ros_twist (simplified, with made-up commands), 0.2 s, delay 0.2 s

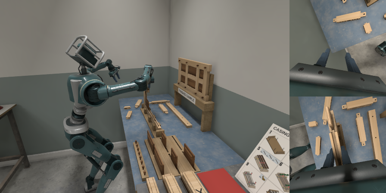R 549 -12 260, 8 30 -95, 97 -25 0, 21. L 407 399 288, 41 11 -90, -74 -55 -40, 50. Base. Camera -124 -1293 692, 43 84 -33, 89 -46 -3

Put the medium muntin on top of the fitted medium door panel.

right_twist: {linear: {x: 0.000, y: 0.002, z: -0.158}, angular: {x: 0.00, y: 0.00, z: 0.00}}
right_gripper: {position: 0.000}
left_twist: {linear: {x: 0.000, y: 0.000, z: 0.000}, angular: {x: 0.00, y: 0.00, z: 0.00}}
left_gripper: {position: 0.050}
cmd_vel: {linear: {x: 0.000, y: 0.000}, angular: {z: 0.00}}
